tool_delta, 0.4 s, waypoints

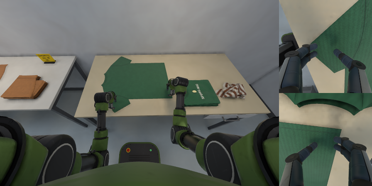R 274 761 497, 0 100 0, 23 0 -97, 42, tips 0 -30 146, 12 29 147, -12 29 147. L -220 761 372, 0 100 -1, 22 1 98, 42, tips 0 30 146, 12 -29 147, -12 -29 147. Base. Head 0 57. Camera 1606, 0 84 54, 100 0 0

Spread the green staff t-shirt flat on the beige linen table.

R507502521500500501499t500500500i500500500m500500500 L487490522499500499501t500500500i500500500m500500500 B500500500 E499500
